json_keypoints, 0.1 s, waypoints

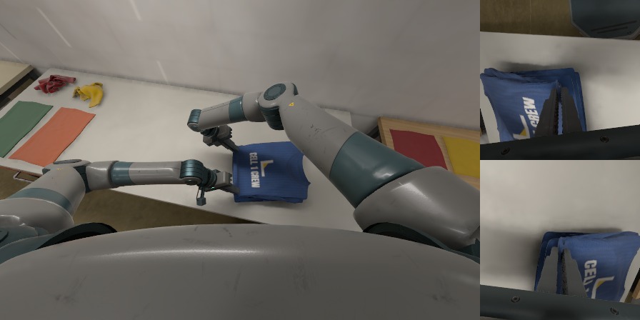R 565 26 901, 2 -53 -85, 2 -85 53, 9. L 348 19 901, 2 -54 -84, -2 84 -54, 7. Base. Head 0 62. Camera 120 2 1627, 47 0 -88, 0 -100 0
{"right": {"points": [562.7, 89.8, 1002.4, 564.6, 37.9, 893.3, 565.2, 13.8, 908.5]}, "left": {"points": [345.2, 84.3, 1002.4, 347.3, 30.6, 894.3, 347.8, 8.1, 908.7]}, "base": [0.0, 0.0, 0.000], "head": [0.000, 1.082]}

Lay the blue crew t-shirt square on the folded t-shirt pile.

{"right": {"points": [563.2, 88.5, 1002.3, 564.4, 37.1, 893.0, 565.1, 14.0, 907.3]}, "left": {"points": [345.4, 83.7, 1001.7, 347.4, 29.5, 894.0, 347.9, 9.1, 906.9]}, "base": [0.0, -0.1, 0.000], "head": [-0.004, 1.075]}
